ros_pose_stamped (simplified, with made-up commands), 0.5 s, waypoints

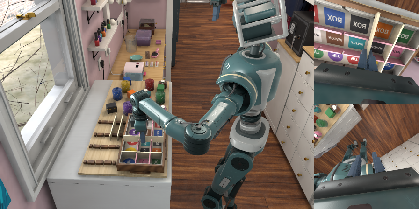R 290 -250 426, 1 0 -100, -1 -100 0, 30. L 357 426 64, -3 -1 -100, -42 91 0, 3. Base. Camera -104 1172 843, 39 -73 -56, -89 -47 0
right_pose: {position: {x: 0.2897, y: -0.2502, z: 0.4256}, orientation: {x: -1.000, y: 0.005, z: -0.003, w: 0.002}}
right_gripper: {position: 0.0304}
left_pose: {position: {x: 0.3574, y: 0.4258, z: 0.0636}, orientation: {x: 0.216, y: -0.976, z: 0.002, w: 0.017}}
left_gripper: {position: 0.0033}
base: {forward: 0.0000, left: 0.0000, turn_left: 0.000}

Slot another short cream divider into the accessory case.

right_pose: {position: {x: 0.2894, y: -0.2502, z: 0.4256}, orientation: {x: -1.000, y: 0.005, z: -0.003, w: 0.002}}
left_pose: {position: {x: 0.3593, y: 0.4266, z: 0.0608}, orientation: {x: 0.216, y: -0.976, z: 0.002, w: 0.016}}
left_gripper: {position: 0.0000}
base: {forward: 0.0001, left: 0.0000, turn_left: 0.000}
